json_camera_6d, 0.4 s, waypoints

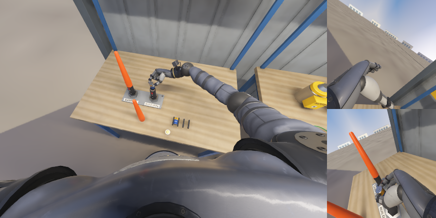R -71 -155 704, -67 70 26, -60 -71 35, 10, tips 16 29 124, 16 64 125, 7 45 63, -10 43 56, -22 42 51. L -503 -157 230, 2 -69 73, 100 4 1, 96, tips 15 12 123, 21 -106 124, 4 -106 125, -13 -107 122, -28 -104 102. Base. Head -8 64. Camera 747, 0 -44 -90
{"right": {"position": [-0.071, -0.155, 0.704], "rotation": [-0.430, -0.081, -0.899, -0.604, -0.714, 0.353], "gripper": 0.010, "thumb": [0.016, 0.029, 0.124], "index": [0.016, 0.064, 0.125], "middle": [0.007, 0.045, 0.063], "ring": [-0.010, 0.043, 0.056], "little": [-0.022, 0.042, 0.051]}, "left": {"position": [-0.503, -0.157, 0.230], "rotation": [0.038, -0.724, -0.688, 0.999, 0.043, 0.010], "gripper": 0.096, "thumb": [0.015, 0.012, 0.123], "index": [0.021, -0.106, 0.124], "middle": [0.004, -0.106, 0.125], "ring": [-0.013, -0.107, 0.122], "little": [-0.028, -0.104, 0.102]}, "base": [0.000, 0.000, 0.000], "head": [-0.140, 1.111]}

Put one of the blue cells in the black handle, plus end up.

{"right": {"position": [-0.073, -0.149, 0.710], "rotation": [-0.429, -0.081, -0.900, -0.605, -0.713, 0.353], "gripper": 0.000, "thumb": [0.017, 0.046, 0.119], "index": [0.018, 0.048, 0.120], "middle": [0.007, 0.045, 0.063], "ring": [-0.010, 0.043, 0.056], "little": [-0.022, 0.042, 0.051]}, "left": {"position": [-0.503, -0.157, 0.230], "rotation": [0.038, -0.724, -0.688, 0.999, 0.043, 0.010], "gripper": 0.096, "thumb": [0.015, 0.012, 0.123], "index": [0.021, -0.106, 0.124], "middle": [0.004, -0.106, 0.125], "ring": [-0.013, -0.107, 0.122], "little": [-0.028, -0.104, 0.102]}, "base": [0.000, 0.000, 0.000], "head": [-0.140, 1.111]}
